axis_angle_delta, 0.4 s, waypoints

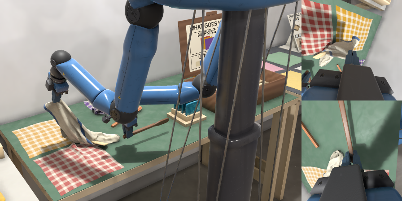R 375 107 871, 25 -21 -95, -97 -1 -25, 12. L 549 345 1040, 47 0 -88, 88 -1 47, 2. Base. Camera -818 840 1678, 74 -53 -42, -59 -81 -1

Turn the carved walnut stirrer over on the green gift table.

right position: -0.1 -0.2 -0.2; rotation: -0.12 0.99 0.01 3.1; gripper: 0.0
left position: 0.0 0.0 0.0; gripper: 0.3
base: 0.0 0.0 0.0
